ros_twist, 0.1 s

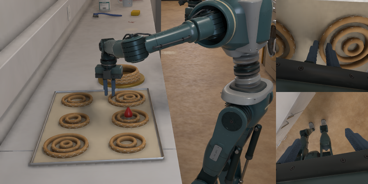R 314 -161 222, 0 0 -100, 0 -100 0, 110. L 457 333 35, 0 1 -100, -89 -45 -1, 20. Base. Camera -583 1612 689, 53 -76 -37, -82 -57 -1

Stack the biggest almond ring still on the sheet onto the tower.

right_twist: {linear: {x: 0.000, y: 0.000, z: 0.000}, angular: {x: 0.00, y: 0.00, z: 0.00}}
right_gripper: {position: 0.110}
left_twist: {linear: {x: -0.008, y: 0.002, z: -0.023}, angular: {x: 0.00, y: 0.00, z: 0.00}}
left_gripper: {position: 0.020}
cmd_vel: {linear: {x: 0.000, y: 0.000}, angular: {z: 0.00}}
